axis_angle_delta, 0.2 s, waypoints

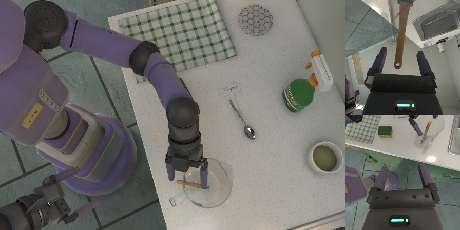R 309 -105 265, 37 71 -60, 90 -43 5, 68. L 487 20 179, 40 -56 -73, 92 24 32, 68. Camera 480 -57 939, -12 24 -96, 88 47 1

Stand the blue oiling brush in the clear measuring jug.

right position: 0.0 0.0 0.0; rotation: -0.42 -0.91 -0.03 0.1
left position: -0.7 1.1 1.6; rotation: 0.76 0.36 0.54 0.9
